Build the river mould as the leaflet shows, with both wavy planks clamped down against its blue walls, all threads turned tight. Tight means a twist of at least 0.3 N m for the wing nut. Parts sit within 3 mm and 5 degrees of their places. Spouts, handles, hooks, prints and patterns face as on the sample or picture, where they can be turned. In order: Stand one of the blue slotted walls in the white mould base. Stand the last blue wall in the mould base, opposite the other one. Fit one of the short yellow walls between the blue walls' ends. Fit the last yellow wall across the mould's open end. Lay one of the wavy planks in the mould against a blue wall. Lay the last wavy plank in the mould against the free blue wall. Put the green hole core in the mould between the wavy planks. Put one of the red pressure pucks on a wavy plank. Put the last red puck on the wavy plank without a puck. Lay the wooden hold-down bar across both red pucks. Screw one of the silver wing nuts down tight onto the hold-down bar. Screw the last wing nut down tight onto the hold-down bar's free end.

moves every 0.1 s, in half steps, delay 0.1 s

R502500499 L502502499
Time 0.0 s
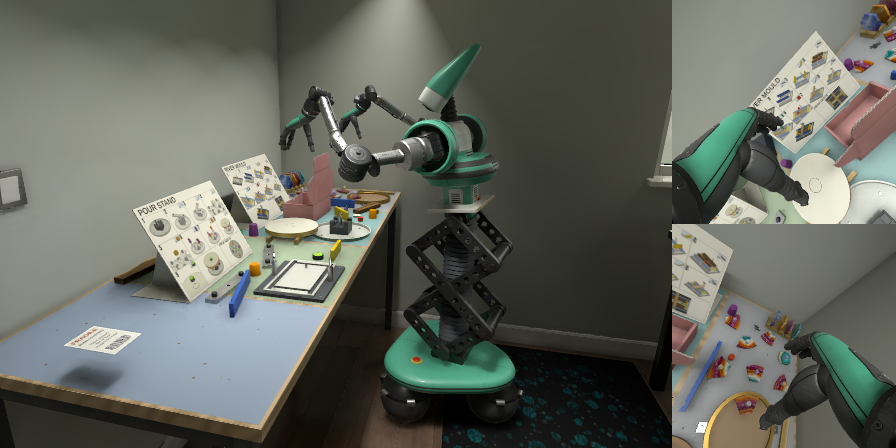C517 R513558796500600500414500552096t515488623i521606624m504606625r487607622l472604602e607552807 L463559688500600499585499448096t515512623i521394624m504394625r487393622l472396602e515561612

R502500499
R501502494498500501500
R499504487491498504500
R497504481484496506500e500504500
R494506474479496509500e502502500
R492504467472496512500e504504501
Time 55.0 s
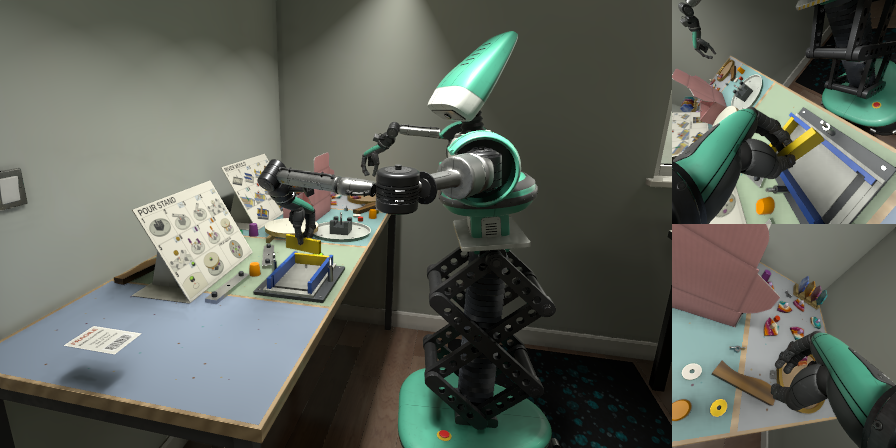C517 R536595755500600499423501563022t515528624i524565626m506566626r490540566l479539560e639552714 L474605550499600500448500415007t516464625i523442625m506443626r490458556l478458551e534557493

L477548435500464500500e511516490
L490550473e499514506
L499532496t500484494r500499500
L502512500500502502500
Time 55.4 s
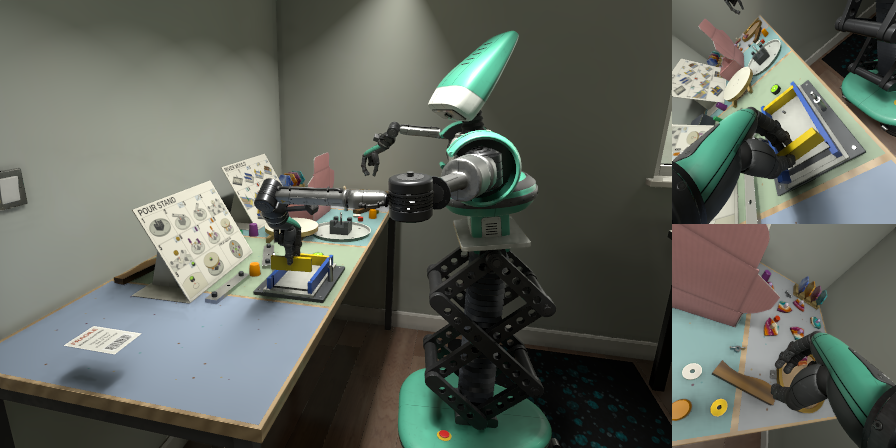C517 R536595755501600500423501563022t515528624i524565626m506566626r490540566l479539560e639551714 L468614535500600500474500403007t516464625i523442625m506443626r490458556l478458551e539559488

hold
hold
L503508497502508499500
L502514499504516499500
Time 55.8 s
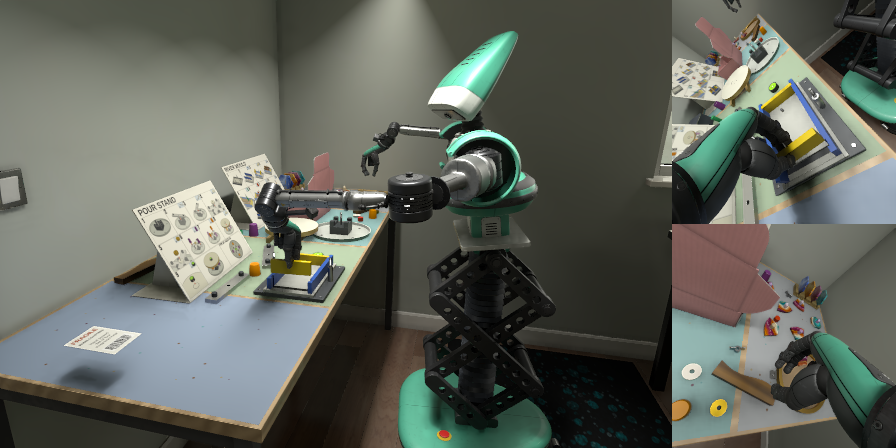C517 R536595755500600500422501563022t515528624i524565626m506566626r490540566l479539560e639551714 L468615535499600500474500404007t515464625i523442625m506443626r490457556l478458551e539560488

L502514499502514499500
L502510499
L502510499
L502510499
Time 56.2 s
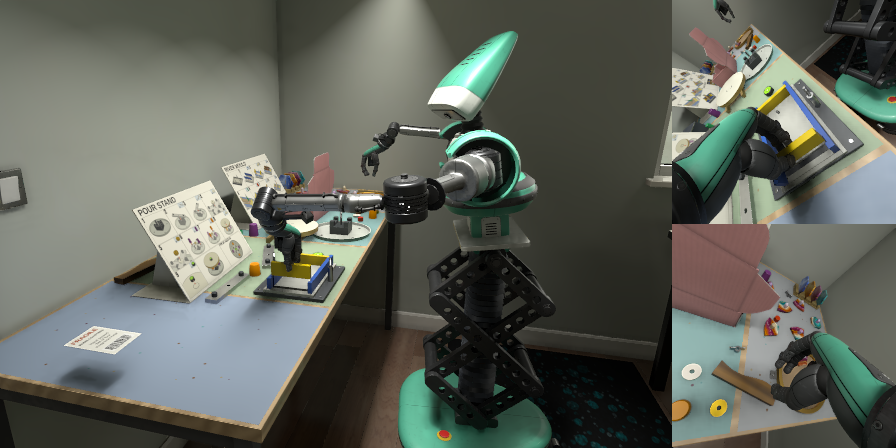C517 R536595755501600499423501563022t515528624i524565626m506566626r490540566l479539560e639551714 L468617535500600502466502406007t515464625i523442625m506443626r490457556l478458551e537561490

L504508499
L504506499
L503506497
L501506494
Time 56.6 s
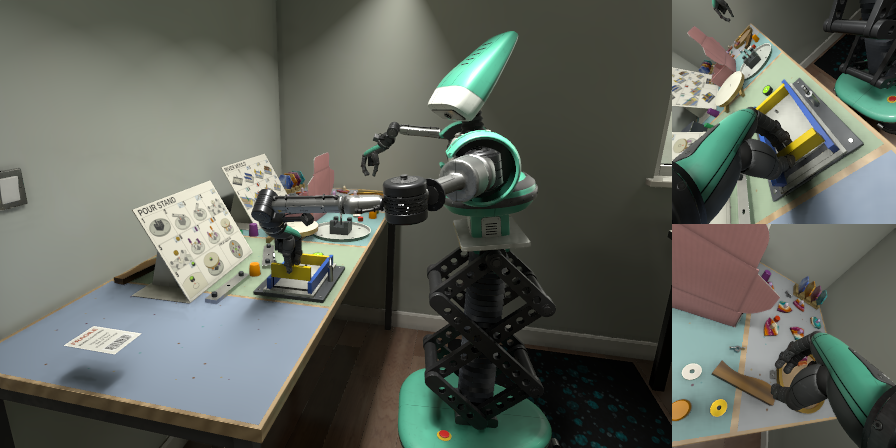C517 R536595755500600500423501563022t515528624i524565626m506566626r490540566l479539560e639551714 L468619536500600502466502406007t515464625i523442625m506443626r490457556l478458551e537561490

L503506497
L502506499
hold
hold
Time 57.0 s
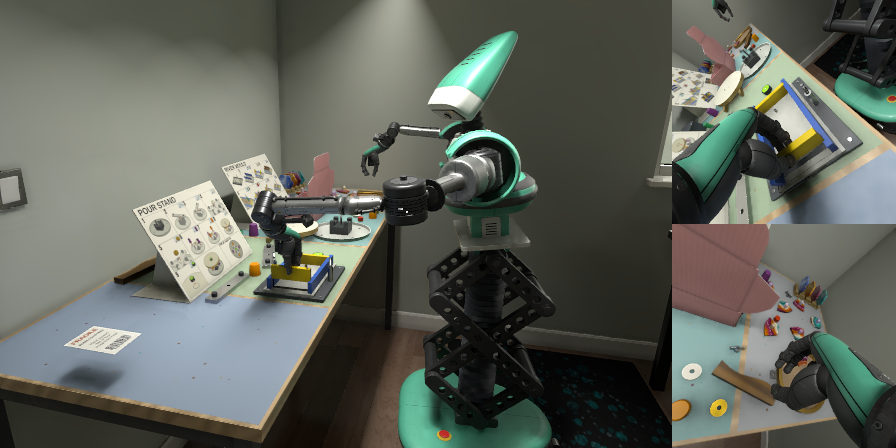C517 R536595755501600500423501563022t515528624i524565626m506566626r490540566l479539560e639551714 L468620535500600502466502406007t515464625i523442625m506443626r490457556l478458551e536562490

hold
L502510499502500500500
L502520499
L502528499502500500500
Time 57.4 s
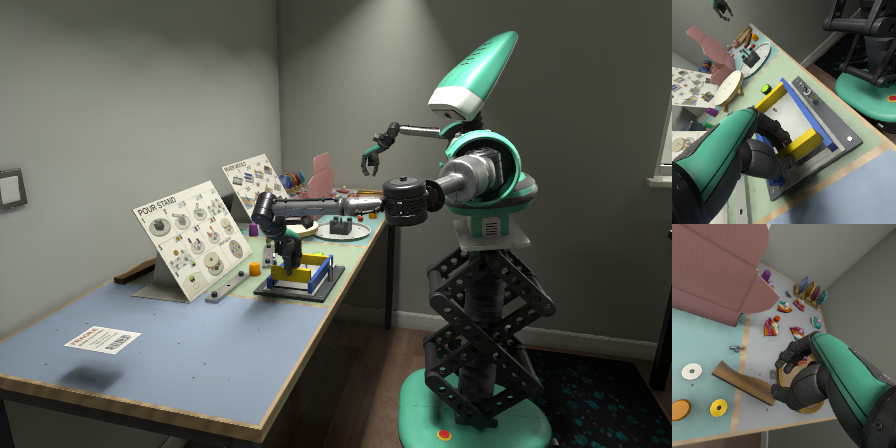C517 R536595755500600500423501563022t515528624i524565626m506566626r490540566l479539560e639551714 L468621535500600502466502406007t515464625i523442625m506443626r490457556l478458551e536562490

L502528499
L502526499
L502522499
L502516499t499484495i500507498
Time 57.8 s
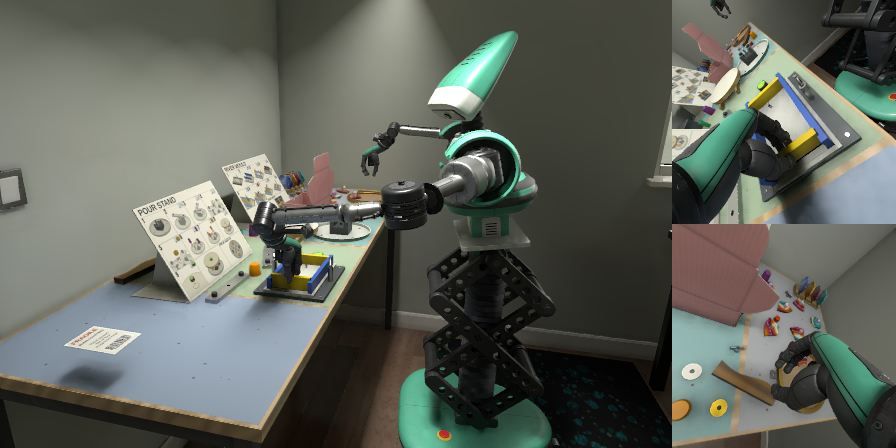C517 R536595755501600500423501563022t515528624i524565626m506566626r490540566l479539560e639551714 L467626535500600503466503406007t515464625i523442625m506443626r490457556l478458551e536564491

L504510499
hold
L502504499
L502504499
hold
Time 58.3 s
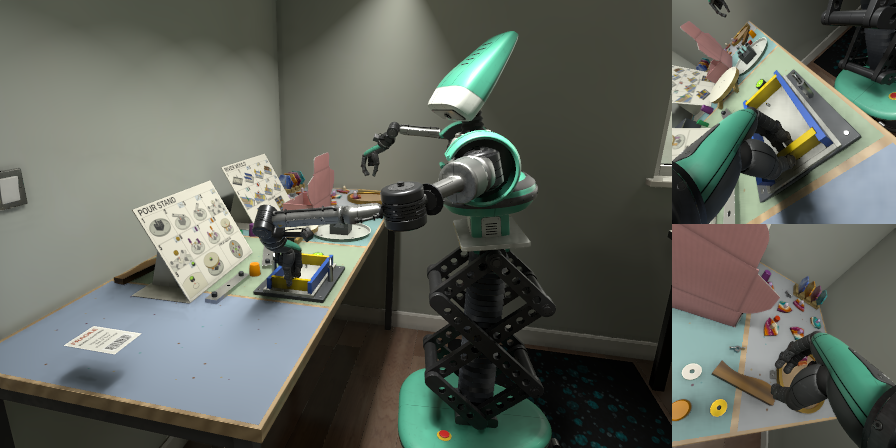C517 R536595755500600500423501563022t515528624i524565626m506566626r490540566l479539560e639551714 L468628535500600503466503406007t515464625i524442625m506444626r490457556l478458551e536565492

hold
Rt500496501i499506501m500496497
Rt499484502i497519502m499484485
Rt500470501i496531501m499479468
Rt501466498i494532497m500483457
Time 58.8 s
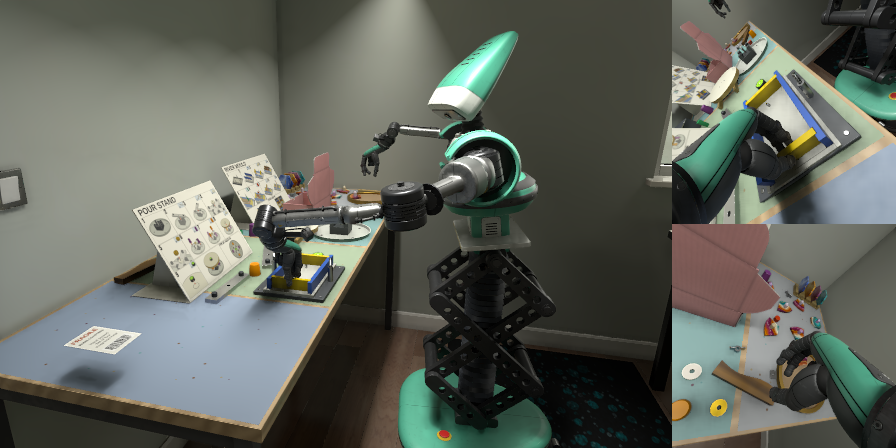C517 R536595755500600500423501563032t514519626i522578628m505554616r490540566l479539560e639551714 L468628535500600503466503406007t515464625i524442625m506444626r490457556l478458551e536565492

Rt501474496i494522495
Rt500487497m501499485
Rm501500495
Ri499505498m500501496
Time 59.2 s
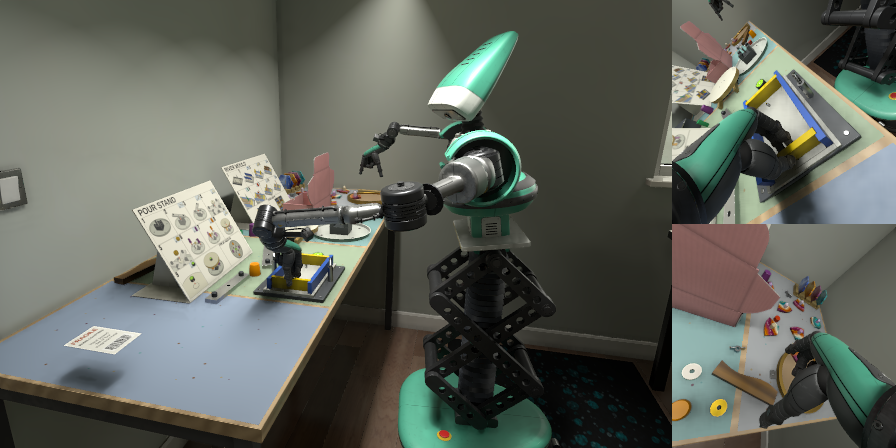C517 R536595755500600500423501563068t515489623i516601625m506543578r490540566l479539560e639551714 L468628535500600503466502406007t515464625i524442625m506444626r490457556l478458551e536565492

Rm500501496
Rt500502501i499498501 Lt500487496i499505498m500507496
Rt500508501i499492500 L502502499t500496499i500502500m500503499
R500498498t500511501i500489500 Lt500501500i500499500m500499500
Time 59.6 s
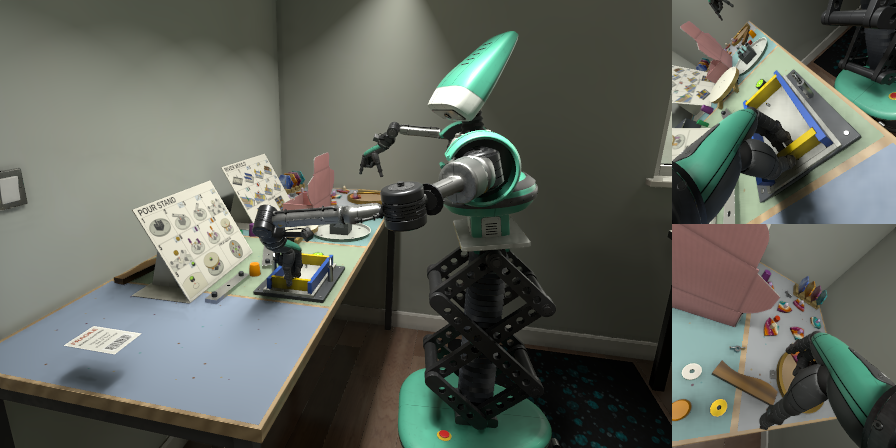C517 R536595755500600500423501563068t515489623i515600625m506544574r490540566l479539560e639551714 L468628535500600503466502406007t515465625i524442625m506444626r490457556l478458551e536565492

Rt500513501i500490500 Lt500501500i500499500
Ri500490500 Lt500502500i500498500m500498500
R503498497i500488500 Lt500502500i500497500m500497500
R503502497t500503498i500491500 L504498499t499505500i500494500m500494500r500501501l500501501
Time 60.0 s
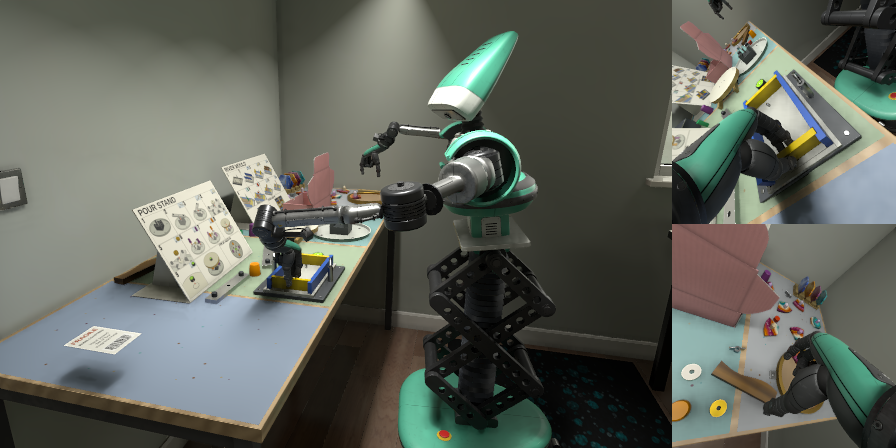C517 R536595755501600499423501563046t515504626i515586626m506544574r490540566l479539560e638551714 L468628536500600503466503406011t516467625i524440626m506442626r490457556l478458551e536565492

R502516499t500508499i500496500 L504480499t499506499i500494500m500493500r500502504l500500503
R500538500t500510500i500499500 L503458495500498500500t499504499i500496500r500501503l500501504
R498564501499500498500t500502500i500496499 L507434479500488500500r500501507l501502506e508472485
R495584503t501505500i501491499m500500498r500501498l500500498 L513420462500476500500r500501505e529464466
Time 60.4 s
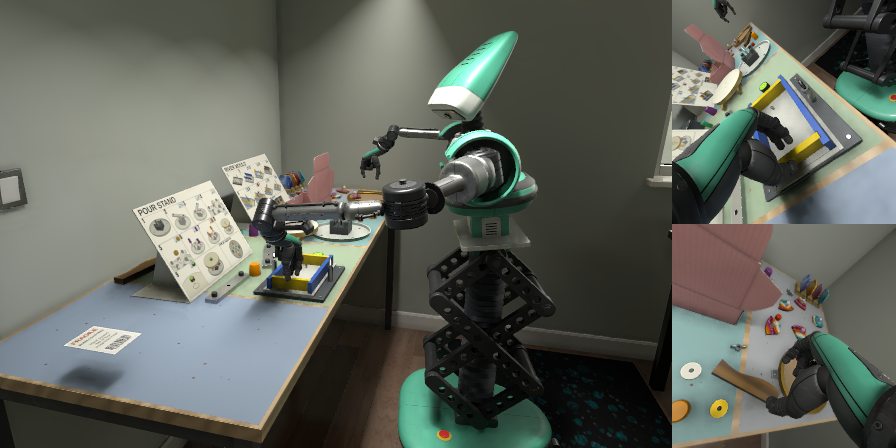C517 R535600756501600499422501563035t515511624i515579626m506544574r490540566l479539560e638551714 L468622535500600503467502406023t515472625i524434626m506435626r490459559l478459554e536564491

R495592503499500498500t500503500i500501500m500500501r500500501l501500500 L520426435500456500500t500499500i499500500r500501505l500501502
R497590503t500505500i500499500m501500500r499500500l501500500 L525446414500440500500m500500499l500500502
R498572501499500498500t500501500i500505501m500500501r500500501l500500501 L529468398500430500500r500500502
R498548500 L530480394502430500500
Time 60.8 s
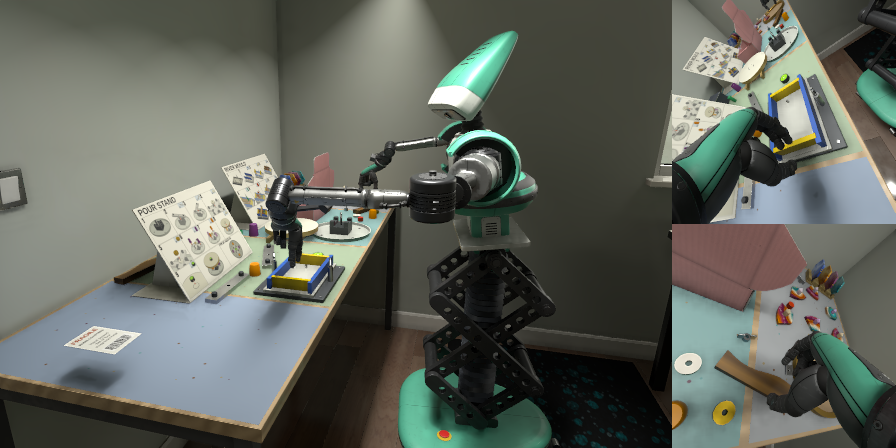C517 R534619757503600498422504563030t515515625i515576625m507544574r490540566l479539559e634551716 L471608521499600501501501400023t515472625i523434626m506434625r490460565l478460558e548557479

R500524498i500503500 L530486394500430500500l501501501
L530490394500430500500
L530490394500430500500
L531490392500430500500
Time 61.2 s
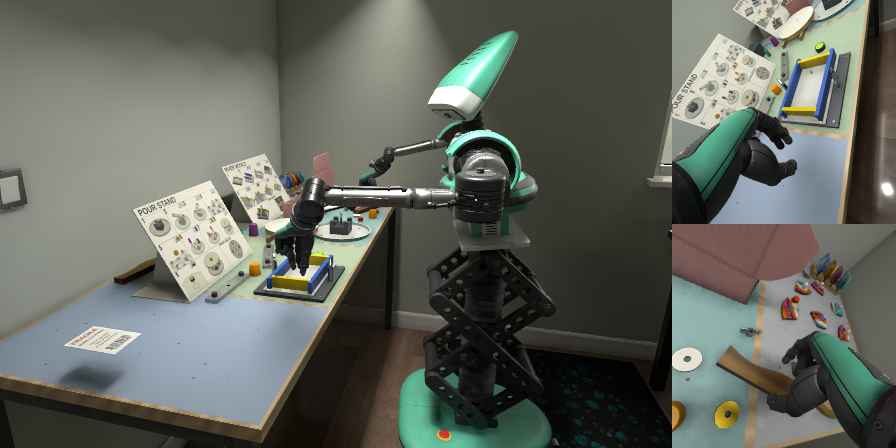C517 R534623757503600497422504563032t515514624i515579625m506544574r490540566l479539560e632552717 L477605500498600501550501414022t515472625i523434626m506434625r490460566l479461560e569554468

L530490394500432500500
L530492394500432500500e558492492
R500500498 L528490394500430500500e550494496
L528490394500430500500e544496498
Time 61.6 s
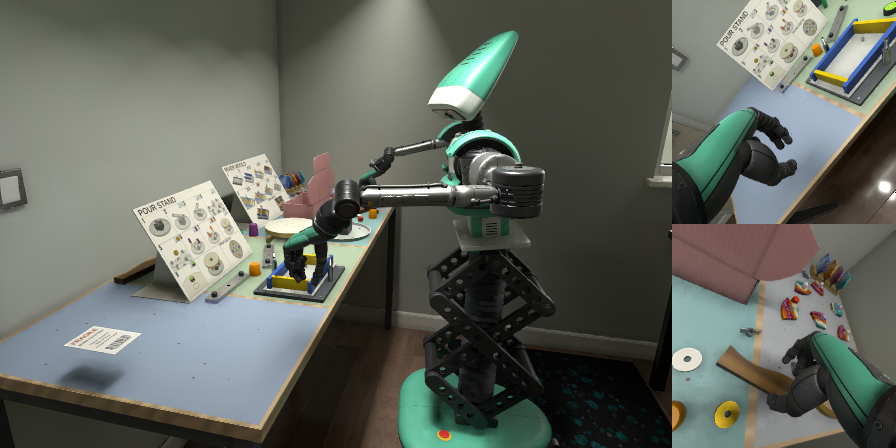C517 R534623757503600497422504563032t515514624i515579625m506544574r490540566l479539560e632552717 L483602478499600499586501448022t515472625i523434626m506434625r490460566l479461560e586551464

L530492394500430500500
L530492394500430500500
L530490394500430498500
L528490394500430500500
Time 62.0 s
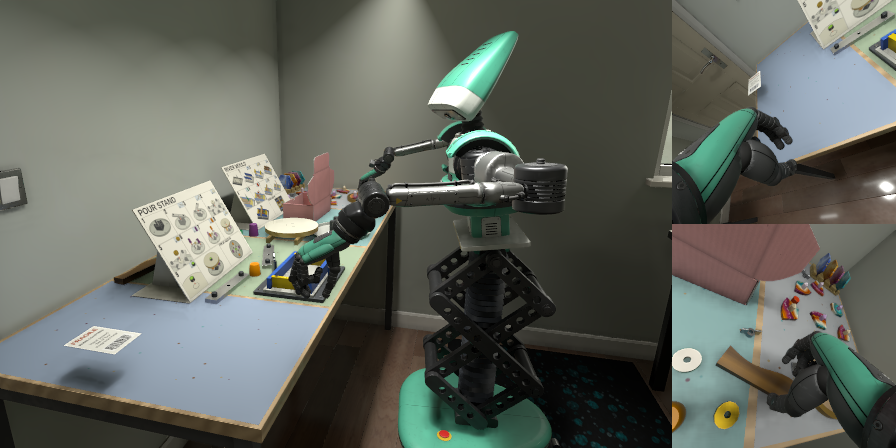C517 R534623757503600497422504563032t515514624i515579625m506544574r490540566l479539560e632552717 L488600456499600499600501496022t515472625i523434626m506434625r490460566l479461560e597550464

L528492394500430500500
L528492394500430500500
L527492398500432500500e484500498
L525492405500438500500
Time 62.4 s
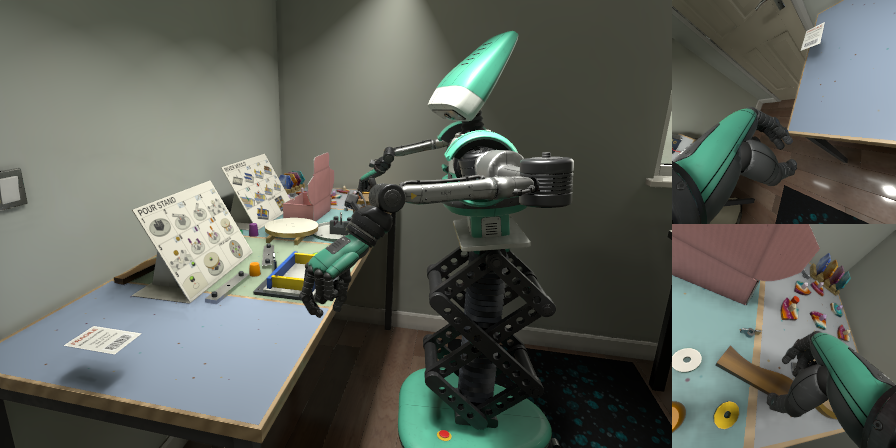C517 R534623757503600497422504563032t515514624i515579625m506544574r490540566l479539560e632552717 L494597434500600499589501545022t515472625i523434626m506434625r490460566l479461560e600547465

L520494427500452500500
L515498448500466498500
L507502473500482498500
L502504490
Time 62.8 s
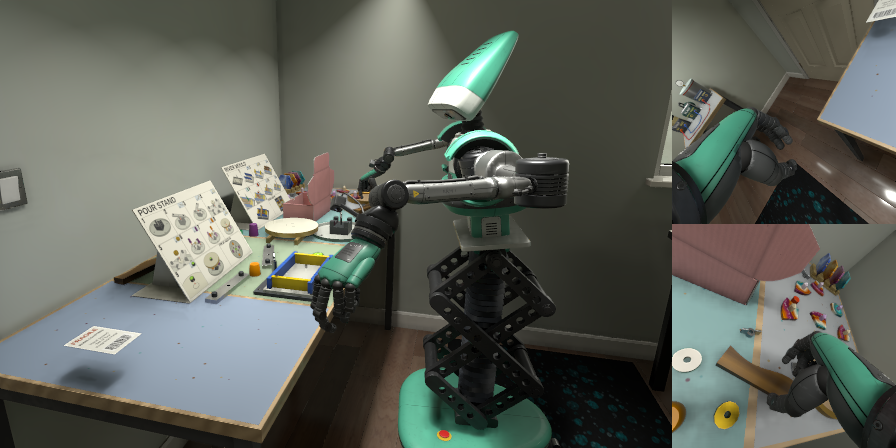C517 R534623757503600497422504563032t515514624i515579625m506544574r490540566l479539560e632552717 L497595421500600499571500571022t515472625i523434626m506434625r490460566l479461560e597547465

hold
L502502499500500500500
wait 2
R503498497 L500506498
hold
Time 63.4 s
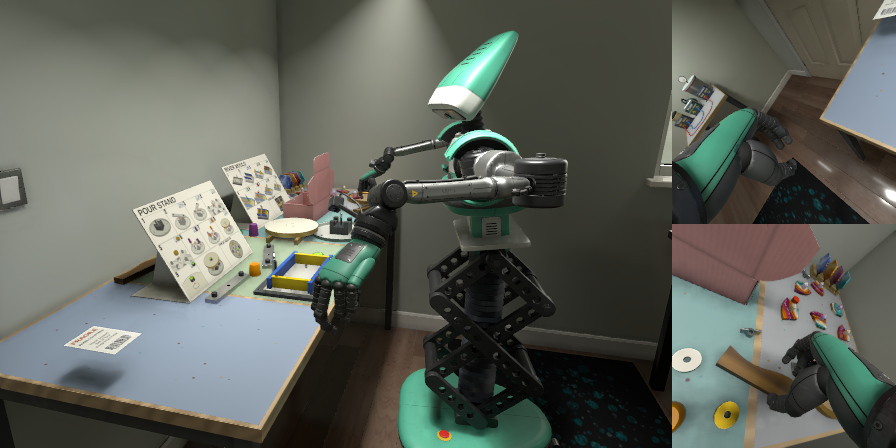C517 R534623757503600497422504563032t515514624i515579625m506544574r490540566l479539560e632552717 L497595420501600499570500572022t515472625i523434626m506434625r490460566l479461560e597547465

hold
R501500496
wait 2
R501510496
R501522496
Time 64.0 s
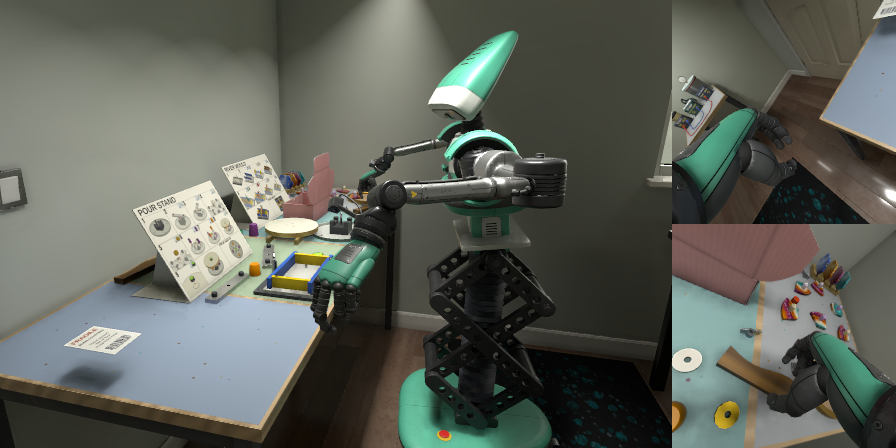C517 R534623757503600497422504563032t515514624i515579625m506544574r490540566l479539560e632552717 L497596420501600499570500572022t515472625i523434626m506434625r490460566l479461560e596547465

R500534498
R500540498501500502500
R502538499
R503530497
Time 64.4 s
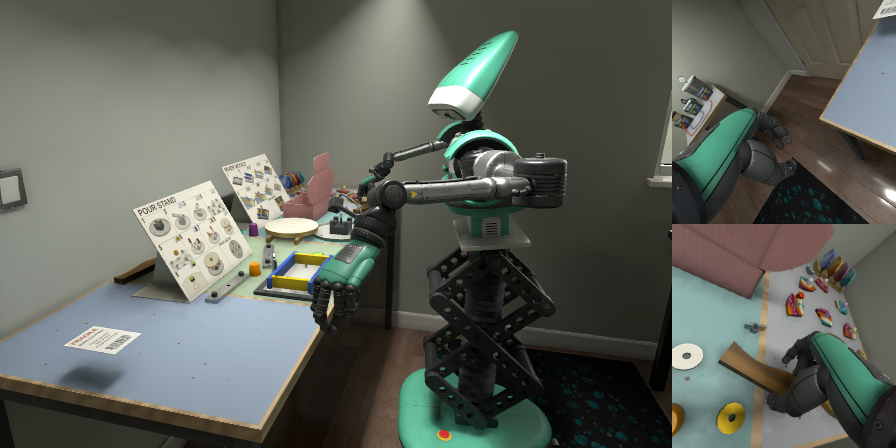C517 R533630757503600498422504563032t515514624i515579625m506544574r490540566l479539560e630552717 L497596420501600499570500572022t515472625i523434626m506434625r490460566l479461560e596547465

R503516497
hold
hold
R500498498t500503500i500497500
Rt500505500i500495500
